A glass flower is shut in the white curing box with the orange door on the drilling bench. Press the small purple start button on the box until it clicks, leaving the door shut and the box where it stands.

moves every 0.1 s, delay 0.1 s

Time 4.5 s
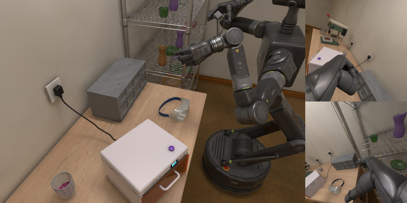C539 R595595556460551424411498545096t515488623i521606624m504606625r487607622l472604602e638626638 L525598449422544545551503586000t522456581i517451625m506456575r490459566l478462560e600638405

L499523452484493490500
L499524452483493490500
L498524453484493491500
L498525453484493491500
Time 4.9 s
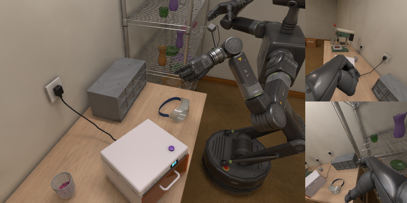C539 R595595556460551424411498545096t515488623i521606624m504606625r487607622l472604602e638626638 L525608428426562525544517588000t521456581i517452624m506456574r490459566l478462560e611637397

L498526452484493490500
L498526452483493490500
L497525453483493491500
L497525452483492491500
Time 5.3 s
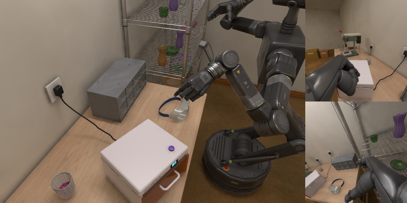C539 R595595556460551424411498545096t515488623i521606624m504606625r487607622l472604602e638626638 L524620408434575504540531586000t521456581i517452624m506456574r490459566l478462560e616644396

L497526452484492490500e512506497
L498525454484493491500e512503496
L498524456484493491500
L498519465487494493500
